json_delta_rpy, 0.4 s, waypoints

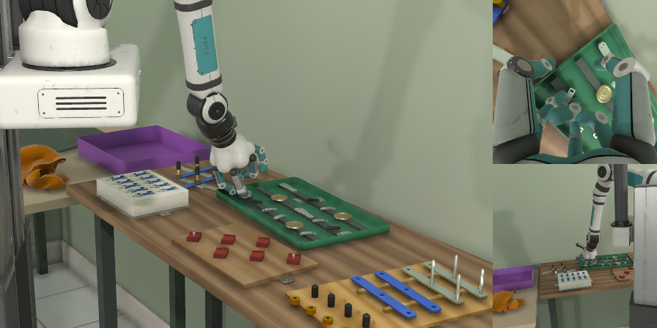R 403 507 34, 40 35 -85, 43 -89 -17, 52, tips 0 -60 147, 56 -18 146, -12 -17 93, -13 18 147, -21 -7 147. Camera 193 -1296 634, 11 95 -29, 99 -11 1

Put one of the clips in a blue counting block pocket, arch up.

{"arm": {"position": {"x": -0.4, "y": -0.4, "z": -1.2}, "grip": 0.32, "index": {"index_x": 0.8, "index_y": -0.4, "index_z": 0.7}, "middle": {"middle_x": -0.4, "middle_y": -0.4, "middle_z": 0.2}, "ring": {"ring_x": 0.6, "ring_y": -3.4, "ring_z": -0.5}, "little": {"little_x": 1.5, "little_y": 2.0, "little_z": -0.7}}}
